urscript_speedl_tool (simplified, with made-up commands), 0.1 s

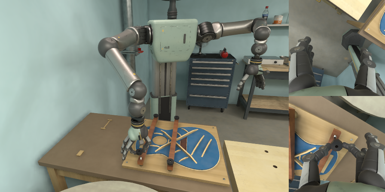R -43 573 637, -1 100 0, -96 -1 -27, 26, tips 0 -23 144, 23 78 145, 0 20 146, -23 77 145. L 644 394 982, 0 100 1, -98 1 -17, 126, tips 0 76 145, 23 -74 147, 0 -74 147, -23 -74 147. Base. Camera 670, -1 41 91, 100 3 0

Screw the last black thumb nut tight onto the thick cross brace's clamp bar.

right: speedl(in_tool([0.049, -0.018, 0.010, -0.01, -0.02, -0.30]), a=5)
right: rq_move(233)
right: set_thumb([0.000, 0.000, 0.000])
right: set_index([0.000, 0.000, 0.000])
right: set_middle([0.000, 0.000, 0.000])
right: set_ring([0.000, 0.000, 0.000])
left: speedl(in_tool([0.000, 0.000, 0.000, 0.00, 0.00, 0.00]), a=5)
left: rq_move(0)
left: set_thumb([0.000, 0.000, 0.000])
left: set_index([0.000, 0.000, 0.000])
left: set_middle([0.000, 0.000, 0.000])
left: set_ring([0.000, 0.000, 0.000])
set_base([0.000, 0.000, 0.00])
